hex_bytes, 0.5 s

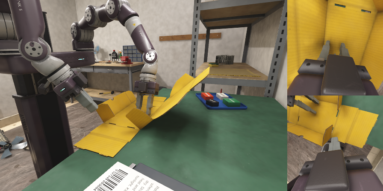R -175 181 471, 50 84 22, 11 19 -98, 0. L -7 247 584, -15 93 -32, -91 0 42, 35. Base. Camera 1126, -1 29 96, 100 2 0

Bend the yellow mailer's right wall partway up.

6419287CF774A90B78FFF8008008008008008009DE800800800
